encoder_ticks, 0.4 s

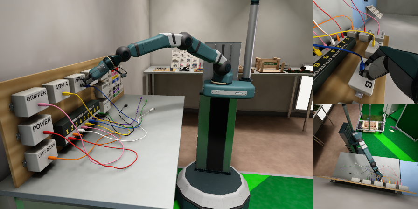R joints 49 55 49 14 -66, 592 -658 273, -3 -81 -59, 100 -4 0, 2, tips 15 34 124, 16 58 125, 7 45 63. Torso joints 635. Base. Camera 1490 -96 491, -93 -22 -31, -22 97 -1
2610,2678,2606,2204,1294,2,15,34,124,16,58,125,7,45,63,635,0,0,2048

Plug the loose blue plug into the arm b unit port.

2599,2636,2730,2058,1233,0,17,51,118,19,41,119,7,45,63,635,0,0,2048
